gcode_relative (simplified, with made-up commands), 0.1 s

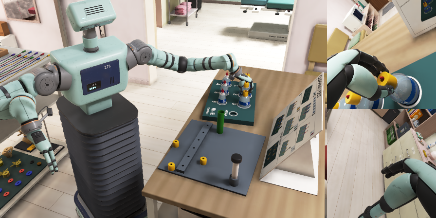R 429 -364 232, 0 0 -100, 100 0 0, 81, tips 13 -10 103, 18 89 104, 3 90 105. L 377 671 104, 2 2 -100, -53 -85 -3, 20, tips 12 -23 104, 21 -56 105, 5 -56 105. Base. Camera 1306 -506 925, -69 48 -53, 59 81 -3

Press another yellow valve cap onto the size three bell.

T1 G91 G1 X-0.3 Y-0.1 Z0.1
T2 G91 G1 X0.0 Y0.0 Z0.0 A0.0 B0.0 C0.0 S4.9
T2 M100 (index) -0.5 -0.9 0.0
T2 M100 (middle) -0.7 -1.1 1.0
